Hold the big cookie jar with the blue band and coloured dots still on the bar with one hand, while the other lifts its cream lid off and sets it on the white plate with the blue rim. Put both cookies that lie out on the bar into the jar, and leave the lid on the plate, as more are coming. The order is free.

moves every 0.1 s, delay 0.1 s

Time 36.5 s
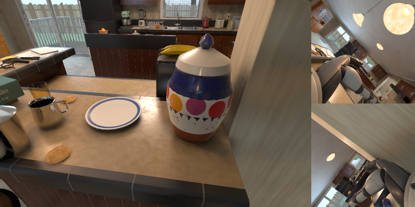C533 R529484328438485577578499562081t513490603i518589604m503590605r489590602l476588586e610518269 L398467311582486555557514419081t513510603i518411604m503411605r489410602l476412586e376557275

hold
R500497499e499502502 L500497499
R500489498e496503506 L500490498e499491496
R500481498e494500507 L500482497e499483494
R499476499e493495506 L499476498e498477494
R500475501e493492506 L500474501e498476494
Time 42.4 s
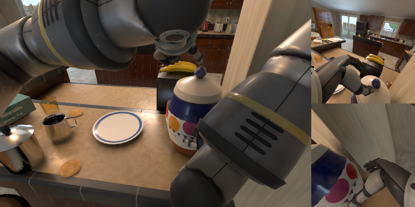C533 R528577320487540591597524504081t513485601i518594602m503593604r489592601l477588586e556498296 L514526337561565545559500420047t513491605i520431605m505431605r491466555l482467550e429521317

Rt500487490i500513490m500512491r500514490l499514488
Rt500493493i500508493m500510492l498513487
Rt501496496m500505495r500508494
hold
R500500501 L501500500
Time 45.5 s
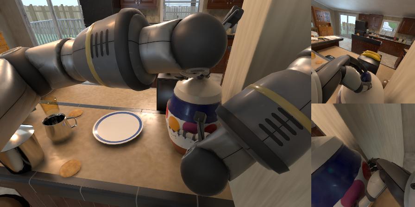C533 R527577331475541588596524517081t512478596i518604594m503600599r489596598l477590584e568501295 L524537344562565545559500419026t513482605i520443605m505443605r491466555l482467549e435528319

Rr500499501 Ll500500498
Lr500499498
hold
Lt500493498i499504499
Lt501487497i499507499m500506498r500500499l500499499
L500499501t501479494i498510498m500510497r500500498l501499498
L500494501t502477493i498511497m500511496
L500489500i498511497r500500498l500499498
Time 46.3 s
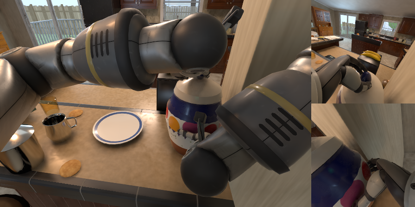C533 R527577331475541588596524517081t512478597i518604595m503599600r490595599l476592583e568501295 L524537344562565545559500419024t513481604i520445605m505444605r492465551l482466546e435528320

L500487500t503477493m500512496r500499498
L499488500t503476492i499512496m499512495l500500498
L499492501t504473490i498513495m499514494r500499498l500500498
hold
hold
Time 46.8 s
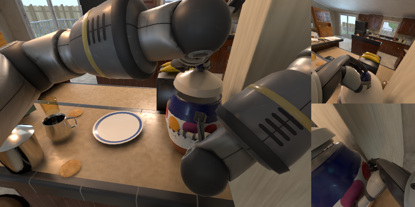C533 R527577331475541588596524517081t512478597i518604595m503599600r490595599l476592583e568501295 L524532344562565545559500419022t512480604i520446605m504445605r492464548l482466543e436525319

hold
hold
L494495503502498499500
L486490506503497499500
L474486511506494500500e481490495
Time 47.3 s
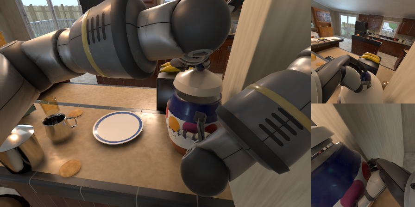C533 R527577331475541588596524517081t512478597i518604595m503599600r490595599l476592583e568501295 L523531345562564546560501420022t513479604i519445605m504445605r492464547l482465543e435525319

L465485516508491501500
L458492521511490501500
L454503524512489501500
L452514524511488502500e466511490
Ri500496502m501498501 L454522521509489502500e467511488
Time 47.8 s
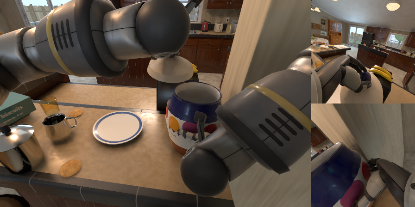C533 R527577331475541588596524517081t512478597i518604595m503598600r490595599l476592583e568501295 L503527355552555565572514431022t513479604i519445605m504445605r492464547l482465543e421525316

L458530517507492502500
L460536513504494502500
L462540509500495501500
L464543506497497499500e472519482
L466545502494498498500e472516480
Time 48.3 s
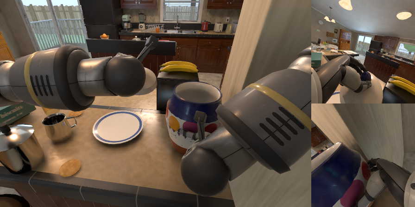C533 R527576331475541588596524517081t512478597i517603596m503598600r490595599l476592583e568501294 L480543364540549577580522445022t513479604i519445605m504445605r492464547l482465543e403534308

L468546500491498496500e473515478
L471547500488499495500e476514479
L475547500487499495500t502474491e479510481
L482544500489499496500
L489538500492500498500
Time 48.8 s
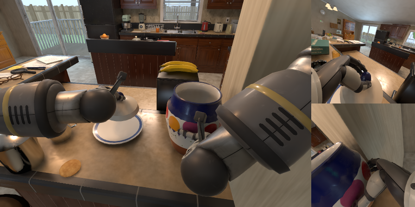C533 R527577331475541588596524517081t512478597i517603596m503598600r490595599l476592583e568501295 L463569364542560569583507444022t513479604i519445605m504445605r492464547l482465543e390542297

L494530500495500499500
L497522500
L499515500499500500500
L500509500
L500504500
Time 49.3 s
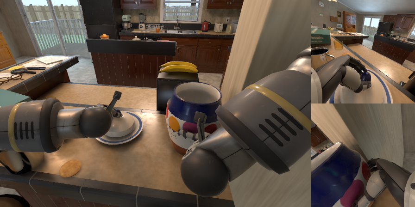C533 R527577331475541588596524517081t512478597i517603596m503598600r490595599l476592583e568501295 L460585364543564564583500444022t513480604i519445605m504445605r492464547l482465543e388548295

L500503500
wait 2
Rt500501500i501498501m500499501 L500502501t500486496i499507498m500507497
R500500501t499500500i500501500m499500500 L501501501500500500500t499500500i500501500m500501500
R500500494500502500500t500499499m500501499r500501500 Lt500501500i500499500m500499500
R501501485500506500500i500501499r500501499l500501499 L500499500
R503502475499509500500t501497498i500502498m501504497r500504497l500503497 L498492497t500500499i500499500m500499500
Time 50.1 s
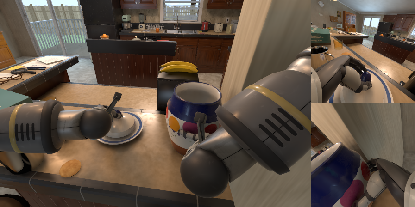C533 R527577330476541588596524515081t512478597i517604596m503598600r490595599l476592583e568501295 L460585364543564564583500444025t513482605i520444605m504444605r492464547l482465543e388548295

R508504469499511499500t500495496i500505495m500508494r500509493l500508493 L495483493500501500500i500499500m500499500
R523507471497511495500t500492493i500506495m500511492r500512491l499511490 L488475485499505502500t500504500i500495500m500495500
R537511477493510492500t500494495l497512488 L481473476497510504500t500507500i500491500m500492500r500502502l500501503e472478470
R545514484492509491500t500496496r500508494 L476481468493517508500t499509501i500489500m501489500r500502505l501502503
R544515489492509490500r500504497e519502495 L472494463490523511500t499510500i500488500m501489500r500501504l501501505
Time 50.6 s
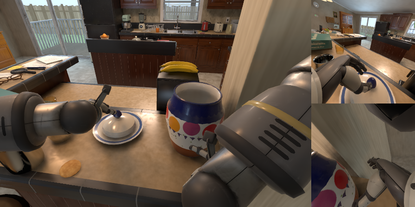C533 R537580316495547588598517496081t512470590i517609590m503609592r489607591l475602574e569506296 L455576357546566559578501438033t514485604i520439605m504439605r492465547l481466543e381542287

R537513494492509491500e514501495 L470506459489527512500t499510500i500488500m501488500r500500503l501500503
R529510497493507493500 L469513456489527511500t500511500i500488500m500488500r500500502l500500502
R522507498495505495500 L469516456491525510500t500509500m500491500l500500501
R515504498497504497500 L470518459494523510500r500500502l500500501
R507502499499502498500 L473517466496518511500l500500501
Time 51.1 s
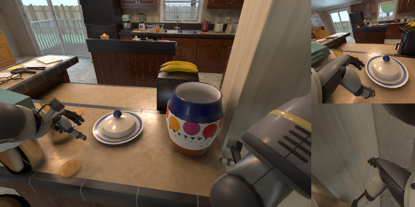C533 R556586312514557581598502481081t512469589i517610590m503611591r489611588l474605570e577507294 L439579334549584523542500409066t513500605i520421605m505421606r492466553l482467548e365536253

L477514475497514511500r500500502l500500501
L485512484497509509500l500500501
L492510491498505506500l500500501
L497507496499503503500r500500501
hold
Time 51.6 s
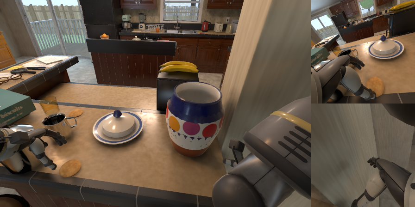C533 R558587312517558580598500480081t512469589i517610590m503611591r489611588l474605570e577507294 L428586321538592508520500402070t513502604i520420605m505420606r492466555l482467549e364533236

L499500500
hold
hold
Lt500501500i499498500m500505499
Lt500503500i497495500m499520493
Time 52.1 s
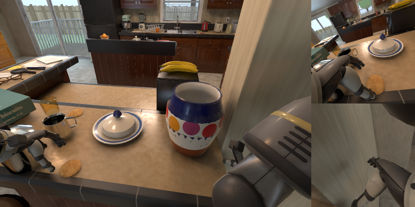C533 R558587312517558580598500480081t512469589i517610590m503611591r489611588l474605570e577507294 L428587320537593507519500402070t513502604i520420605m505420605r492466555l482467549e364533235

Lt500506499i495493499m499538477
Lt500507499i494494499m500537464
Li496496499m500523468
Li498498499
Li499499500m501502491
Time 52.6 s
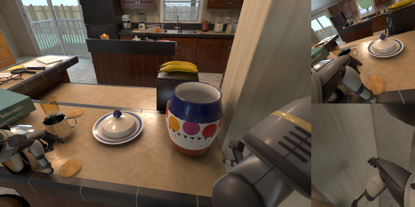C533 R558587312517558580598500480081t512469589i517610590m503611591r489611588l474605570e577507294 L428587320537593507519500402061t512510603i514411604m504462569r492466555l482467549e364533236

Lm501501495
L501501500t500499500i499502500
L503507500t500496501i499504501
L505514500500499501500t500495501i500506501
L507520500t500493500i500506499
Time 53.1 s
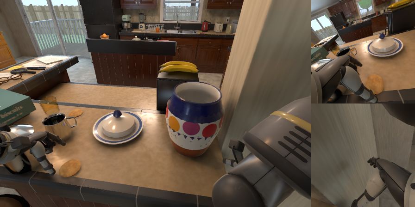C533 R558587312517558580598500480081t512469589i517610590m503611591r489611588l474605570e577507294 L429589321537593507519500402056t513508604i512415605m506464563r492466555l482467549e364533236

L509523500t500494501i500505501
L507520501t500485502i500514502m500500498r500500498l501500499
L505515501t500499499i500500499m499500500r499500500l501500501
L503510500t498501498r500500501
L502507500m500500501r500500501l500500501
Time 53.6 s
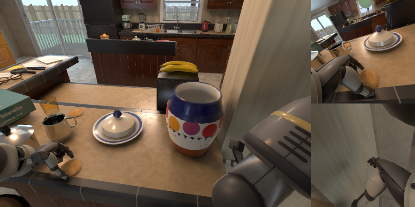C533 R558587312517558580598500480081t512469589i517610590m503611591r489611588l474605570e577507293 L432599321536593508520500402040t513497605i513425606m505464562r491466555l482467550e364535243

L501504500t500503499
Lt500501500
Lt500501500
hold
Lt501500498i500502498
L500502500t501496494i500505494
L500503500i500505494
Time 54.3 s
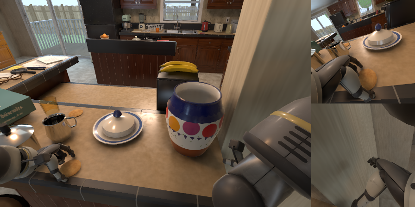C533 R558587312517558580598500480081t512469589i517610590m503611591r489611588l474605570e577507294 L432600321536593507520500402046t512501603i513420603m505464563r492466556l482467550e364535245

L500503500t500495494i500504494
L500503500t500495494i500504494
L500503500t500495494i500504494
L500503500t500495495i500504496
L500502500t500496497i500505498
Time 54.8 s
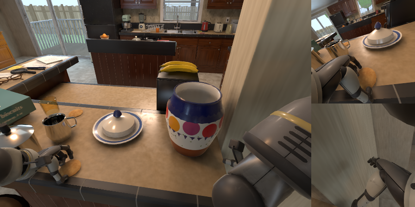C533 R558587312517558580598500480081t512469589i517610590m503611591r489611588l474605570e577507294 L433602321536593508520500402035t513493594i513429593m505464563r492466556l482467550e364536245

Lt500498500i500502501
Lt500495500i501506500m500500498r500500498l500500499
Lt500494500i501507500m500500497l501500498
L500500500i501507499r500500497
L500495500m500500497l501500498
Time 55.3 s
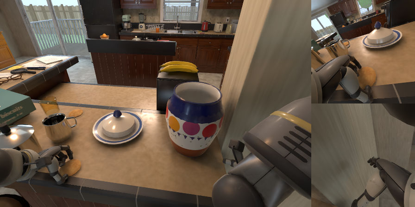C533 R558587312517558580598500480081t512469589i517610590m503611591r489611588l474605570e577507294 L432602321536593508520500402033t513492592i513429593m505464561r492466554l482467549e364536245

L501488501499500500500m500500497r500500498l500500498
L504479506498502500500t500496499i500504499r500500498l500500498
L509472512496505500500t500496498i500503499m500500497r500500498l500500498
L518466520494508501500t500500499i500501500m500500505r500500504l500500503
L515475516495507501500t500498499i500504500
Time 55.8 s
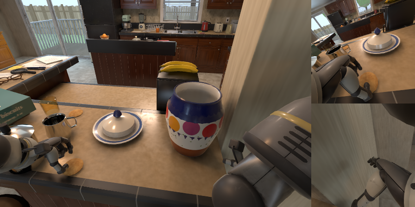C533 R558587312517558580598500480081t512469589i517610590m503611591r489611588l474605570e577507294 L434594323537593504517497401023t513486591i513436591m505464557r492466551l482467546e364535247

L507490506t500498500i500504501
R500500499 Lt501497500i501505500
L499500499t501497500i501505500
Lt501496500i501505500
Li500505500
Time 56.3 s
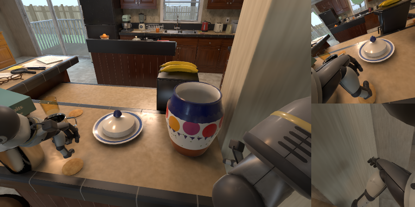C533 R558587312517558580598500480081t512469589i517610590m503611591r489611588l474605570e577507294 L438587327536593497510493401017t514482590i514442591m505464562r492466556l482467550e365536253

Lt500497500i500505500
Lt500497500i500505500
Lt500497500i500505500
Lt500496500i500505500
Lt500496500i500505500
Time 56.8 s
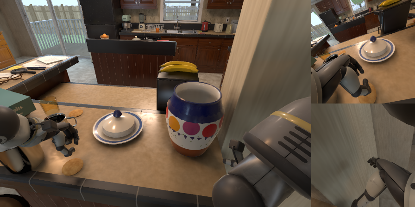C533 R558587312517558580598500480081t512469589i517610590m503611591r489611588l474605570e577507294 L438587327536593497511493401008t514477591i515449592m505464562r492466556l482467550e365536253

Lt500496500i500505500
Lt500496500i501505500
Lt500497500
Lt500496500
Lt500498500i499496500
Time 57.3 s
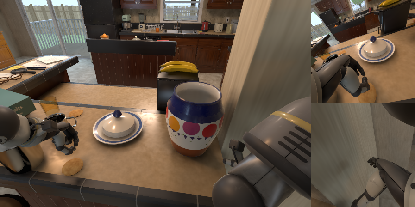C533 R558587312517558580598500480081t512469589i517610590m503611591r489611588l474605570e577507294 L438588327536593497511493401000t514472591i516456592m506464562r492466556l482467550e365536253

L500500500500497501500t500502500i498491500
L499500500499494502500t500507500i498488500
L499499499498489503500t500510500i499488500
L498498499497484504500t499511500i498488500
L498498498496480504500t499511501i499489500
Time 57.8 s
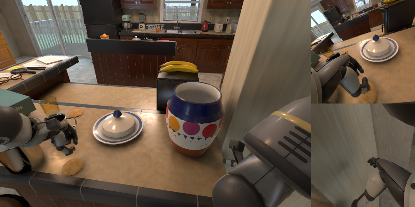C533 R558587312517558580598500480081t512469589i517610590m503611591r489611588l474605570e577507294 L438587327533594499520492402009t514476591i514445592m506464562r492466556l482467550e365536255

L497498497495477504500t498511500i499489499
L497498496495475503500t499512503i499489503
L497499496497475503500t499512507i499489507
L498500496499476504500t500512511i500488511
L500501495501476504500t500509509i500494508
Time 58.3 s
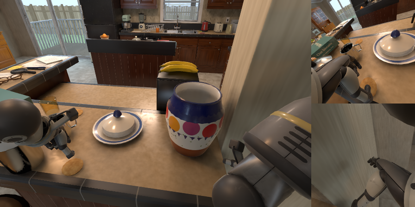C533 R558587312517558580598500480081t512469589i517610590m503611591r489611588l474605570e577507294 L436587325527596505560488421035t513493594i513428595m505464562r492466556l482467550e368538265

L500504495504475505500i500496505
L499507495506476505500
L498511493505477504500e514507524
L497514491504478503500
L497516493503483502500
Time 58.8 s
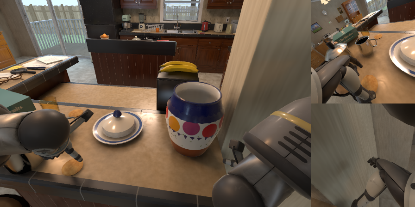C533 R558587312517558580598500480081t512469589i517610590m503611591r489611588l474605570e577507293 L435590323513597520589497454047t513502603i512419604m505464562r492466556l482467550e375542279

L498518496501490501500
L499517499500495500500
L500514501500498500500
L501510502
L501508502
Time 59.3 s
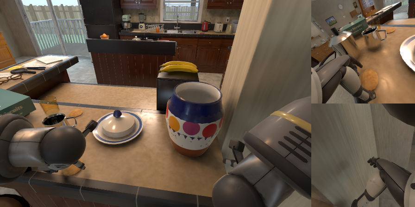C533 R558587312517558580598500480081t512469589i517610590m503611591r489611588l474605570e577507293 L434598321508597525596500472048t513502603i512420604m505464562r492466556l482467550e378546283

hold
L500502500
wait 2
L500502500t500499499i500501499
L500504500t500495495i500505495
L500505500t500495494i500505494
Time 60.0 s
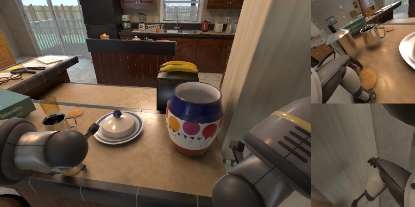C533 R558587312517558580598500480081t512469589i517610590m503611591r489611588l474605570e577507293 L434601322507597525596500471048t513502603i512420604m505464562r492466556l482467550e379547283

L500506501t499494494i500504494
L499505501t499494494i500504494
L499504500t499494494i500504494
Lt499494495i500504495
Lt499499501i500501501
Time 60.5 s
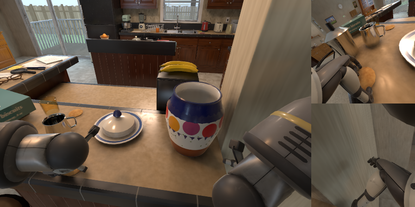C533 R558587312517558580598500480081t512469589i517610590m503611591r489611588l474605570e577507294 L434602322508597525596500471036t513494594i513428595m505464562r492466556l482467550e379548283

L500501500t500497502i500503502m500500498r500500498l500500499
Li501504503m500500497l500500498
L500501500t501496500i501506499r500500497
L500499500t500496499m500500497l501500498
L500495501m500500497r500500498l501500498
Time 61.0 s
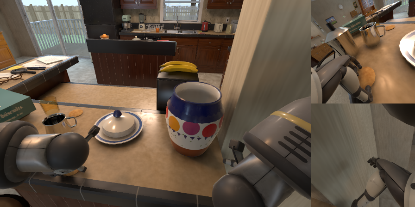C533 R558587312517558580598500480081t512469589i517610590m503611591r489611588l474605570e577507294 L434602322507597525596500472033t513492594i513429595m506464560r492466554l482467548e379548284

L501490501t500494498r500500498
L502486502500501500500
L506478508498504499500t500494499i500505499m500500497r500500498l500500498
L512470515496507497500
L522463524494513496500
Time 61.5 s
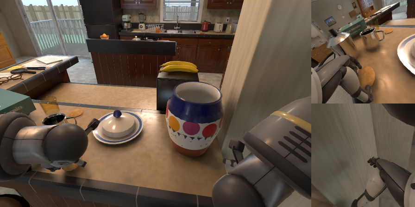C533 R558587312517558580598500480081t512469589i517610590m503611591r489611588l474605570e577507294 L435596323509597524595499469033t513492593i513429594m506464557r492466551l483467546e379546284

Re500501500 L530459530492518496500i501506499m500499498r500500498l500499498e514481521
L539458530493523496500e519481525
L544459527494527497500e522483526
L547459520497528498500e526483526
L549457513500528499500r500499499l500499499e526481524
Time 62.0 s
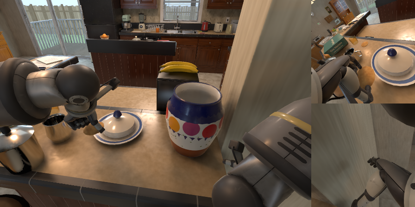C533 R558587312517558580598500480081t512469589i517610590m503611591r489611588l474605570e577508294 L453575337520598506577488438033t513492593i513429594m506463553r492467549l482466543e387537295

L551457507502527501500e530472523
L552458504503526502500e532468521
L554460503504526503500e536472520
L555463503505526504500r499499499e539477519
L558468504504526506500e545480519
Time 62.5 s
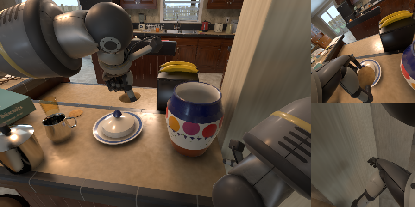C533 R558587312517558580598500480081t512469589i517610590m503611591r489611588l474605570e577508294 L481551341518598498537492408033t513492593i513429594m506462553r492466548l482465543e405523308

L561475505502526507500e550481517
L562484506499525507500
L559493506498523507500
L550500505498518506500
L540504505498513504500
